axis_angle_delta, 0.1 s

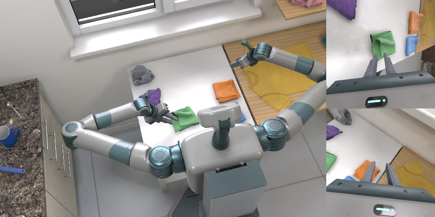R 612 -274 970, 50 29 -82, 50 -87 0, 40. L 421 125 854, 4 -56 -82, 6 -82 57, 24. Base. Camera -530 254 2536, 52 -5 -85, -22 -97 -8

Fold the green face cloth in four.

right position: 0.0 0.0 0.0
left position: -0.9 -1.5 -2.4; rotation: -0.60 0.02 -0.80 2.5
base: 0.0 0.0 0.0
